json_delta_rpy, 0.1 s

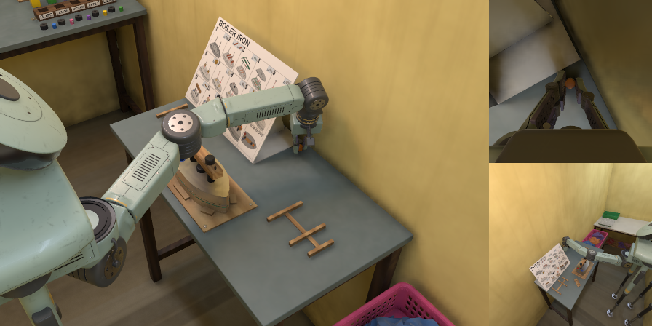R 927 172 32, 14 28 -95, 88 -48 -1, 16. Base. Camera 122 -726 1023, 41 62 -67, 83 -55 0

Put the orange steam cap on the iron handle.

{"arm": {"position": {"x": -13.4, "y": -6.9, "z": 10.1}, "rotation": {"roll": 0.0, "pitch": 0.0, "yaw": 2.5}, "grip": 0.08}}
